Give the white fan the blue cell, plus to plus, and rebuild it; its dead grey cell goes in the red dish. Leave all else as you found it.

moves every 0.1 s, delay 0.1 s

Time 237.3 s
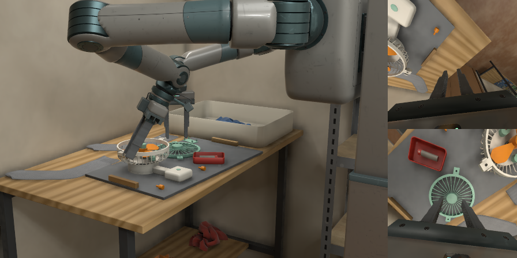C514 R487626708500600500401500486058e568536725 L456609598451586488522499402030e446515542

hold
hold
R500499499
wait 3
R502506499
R502514499
R503519499
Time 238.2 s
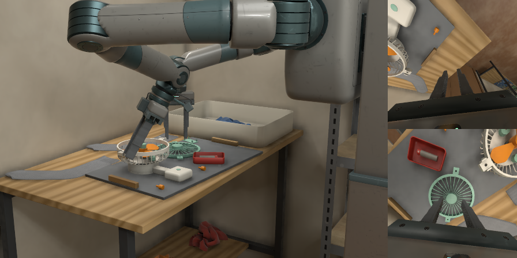C514 R487628708500600500401500486058e568537725 L456609598451586488522499402030e446515542

R502519499500501500500
R502516500
R501514500
R501509500
hold
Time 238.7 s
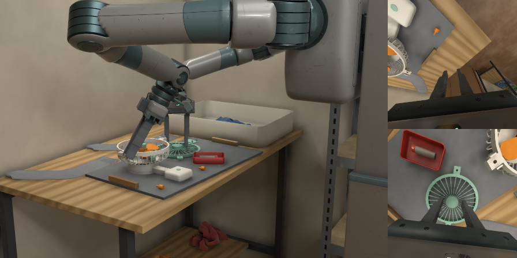C514 R488635708500600500401500487058e568541724 L456609598451586488522499402030e446515542

hold
hold
R501499499500500500460
R501499499500500500460
R501499499500500500460
R501499500500500500490
